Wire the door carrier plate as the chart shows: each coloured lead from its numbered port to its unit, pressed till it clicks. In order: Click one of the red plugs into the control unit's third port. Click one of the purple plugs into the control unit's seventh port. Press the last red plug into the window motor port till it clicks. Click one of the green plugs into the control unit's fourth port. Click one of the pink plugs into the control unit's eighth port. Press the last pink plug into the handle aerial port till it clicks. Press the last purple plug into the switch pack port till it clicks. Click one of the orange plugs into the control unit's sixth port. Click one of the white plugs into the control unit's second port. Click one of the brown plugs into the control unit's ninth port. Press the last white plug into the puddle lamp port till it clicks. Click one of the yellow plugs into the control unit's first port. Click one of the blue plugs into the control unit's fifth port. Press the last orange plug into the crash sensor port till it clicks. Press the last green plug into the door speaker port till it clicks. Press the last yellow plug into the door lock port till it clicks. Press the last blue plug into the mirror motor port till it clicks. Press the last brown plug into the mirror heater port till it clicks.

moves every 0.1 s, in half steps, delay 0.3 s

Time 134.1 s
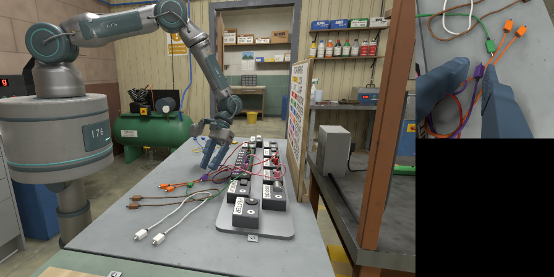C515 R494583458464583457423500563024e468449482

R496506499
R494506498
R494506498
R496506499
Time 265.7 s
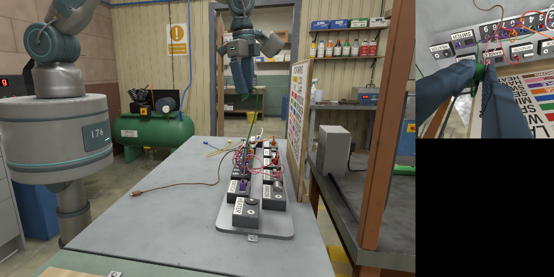C515 R533517444511599492561499579015e444407463

R538536607485490479500
R531544604485490479500
R524550596485490479500
R520552589486490478500
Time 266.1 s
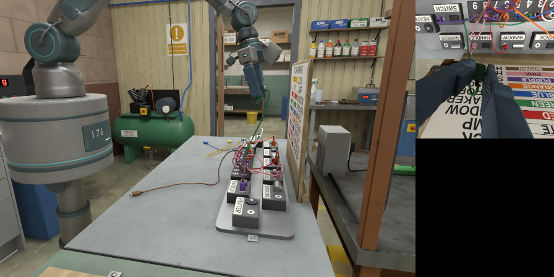C515 R545522462525595483550502586015e448411475

R517554582489490477500
R513554577494490478500
R510546564499490482500
R505536551502492487500
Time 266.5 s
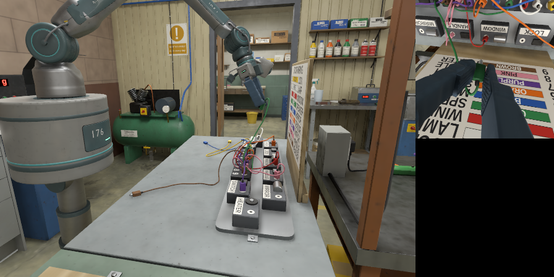C515 R551533482539588475545505589015e452418487

R502524534503494490500
R501514523503496492500
R499506512
hold
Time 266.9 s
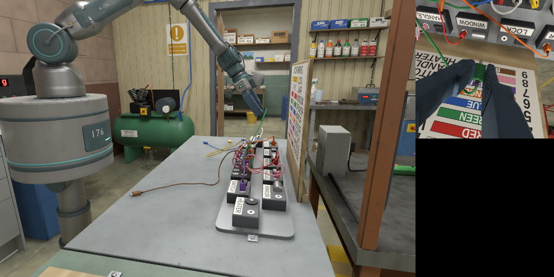C515 R553543495551583477540501592015e454423494

hold
hold
hold
hold
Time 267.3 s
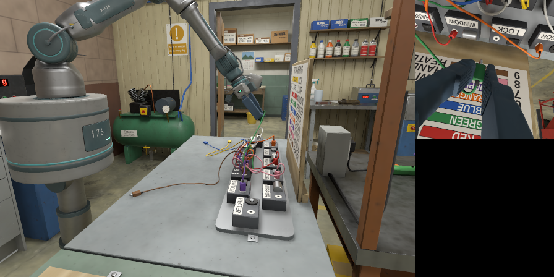C515 R554545497553582478538500592015e455424495

R497492498
R497486498
R497484498
R497486498
R496486499
R496486499
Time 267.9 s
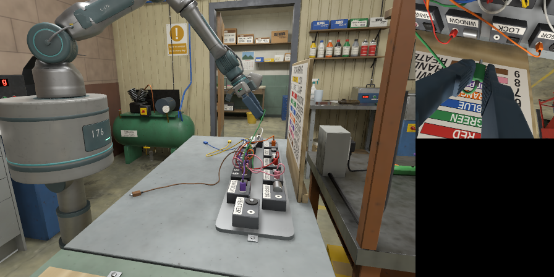C515 R554543497553582478538499592015e454423494

R496484499
R496484499
R496484499
R496486499
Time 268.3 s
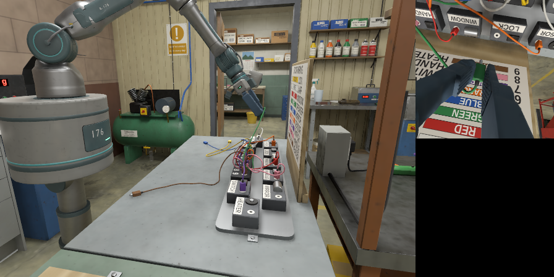C515 R554541497553582478538500592015e453421494

R497486498
R497486498
R497484498
R496484499
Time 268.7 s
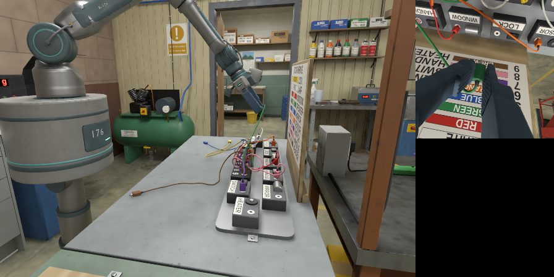C515 R554538497553582478538500592015e452420494

R496484499
R496484499
R496484499
R496484499
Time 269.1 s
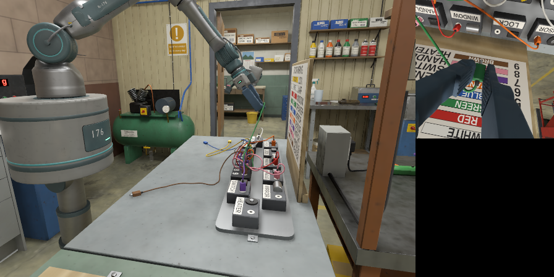C515 R553536497553582478538500592015e451418494

R496486499
R497486498
R497484498
R497482498
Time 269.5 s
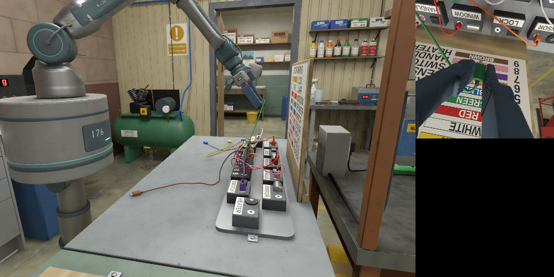C515 R553533497553582478538500592015e450417494

R496484499
R496486499
R496486499
R496484499
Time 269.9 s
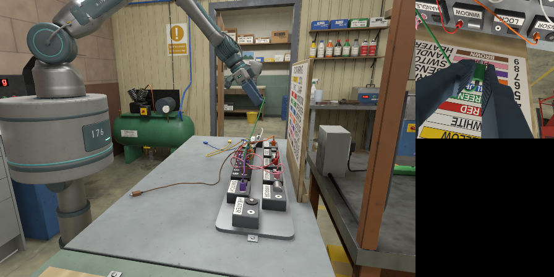C515 R553530497553582478538500592015e449415493

R496484499
R496484499
R498484499
R498484499
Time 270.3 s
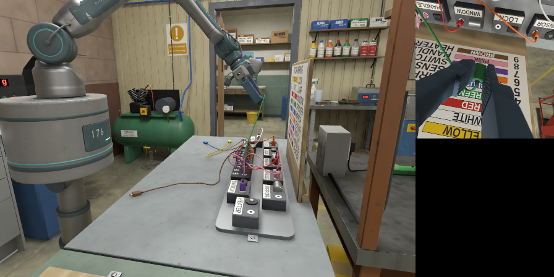C515 R553528497553582478538500592015e448414493

R497484498
R494484498
R496486499
R496486499
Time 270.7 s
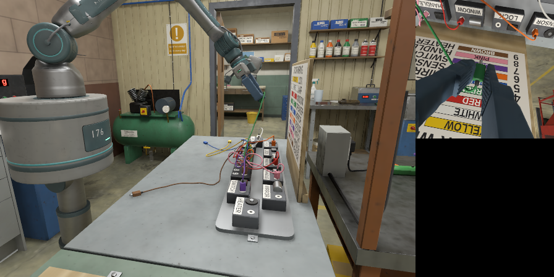C515 R553525497553582478538500592015e447412493

R496484499
R496484499
R496484499
R497484498
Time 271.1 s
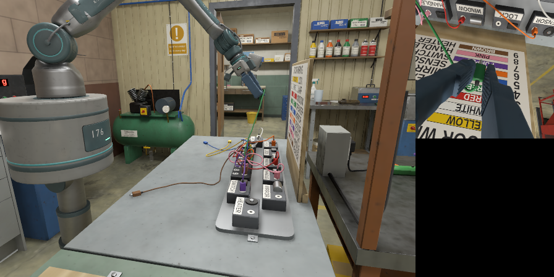C515 R552523497553582478538500592015e446411493

R497484498
R497486498
R496486499
R496484499
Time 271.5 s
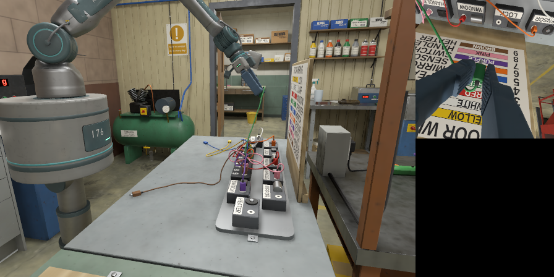C515 R552520497553582478538499592015e445410492

R496484499
R496484499
R497484498
R498486499
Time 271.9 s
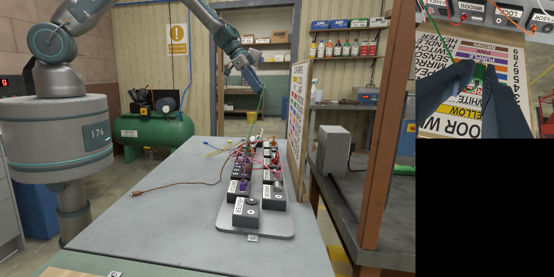C515 R552518497553582478538499592015e444408492

R498490499
R496494499
hold
hold
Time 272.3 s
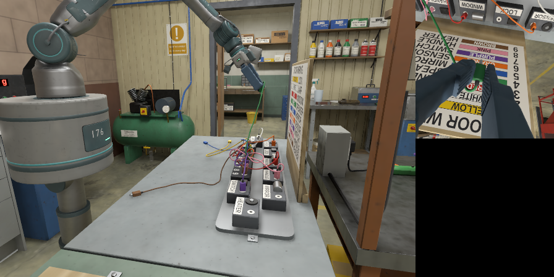C515 R552516497553582478538500592015e443408492

R498506506498498499500
R497518515497496498500
R496536529496496495500
R498550540498494493500
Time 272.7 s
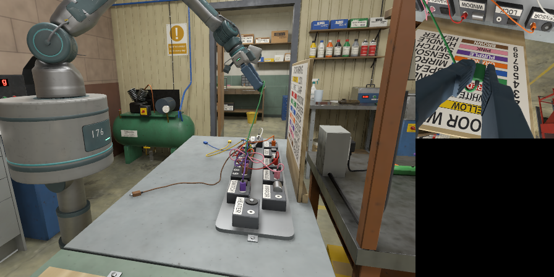C515 R552516498553582478538500593015e443408492

R496566549496492492500
R496576554496490492500
R493584554497490490500
R493584550497490490500
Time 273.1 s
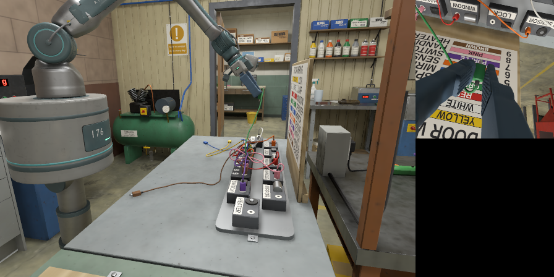C515 R552527506557579478534501594015e447414498

R491584543500490490500
R492582539501490491500
R491578533504492491500
R492570529506492492500
